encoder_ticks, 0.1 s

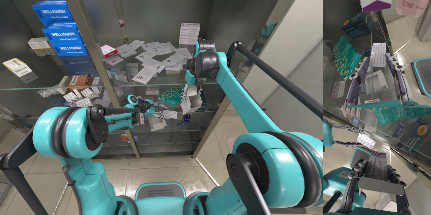R joints 0 10 97 2 92 166, 510 -172 234, -5 4 -100, 23 -97 -5, 57. L joints -5 25 142 46 74 87, 539 -46 74, 21 -72 -66, -97 -8 -22, 51. Torso joints 171. Camera 51 -4 737, 63 -3 -78, -4 -100 0
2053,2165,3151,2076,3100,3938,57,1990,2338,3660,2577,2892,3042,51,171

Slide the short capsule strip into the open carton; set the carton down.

2044,2156,3161,2052,3073,3935,55,1932,2126,3565,2481,2807,2849,50,171
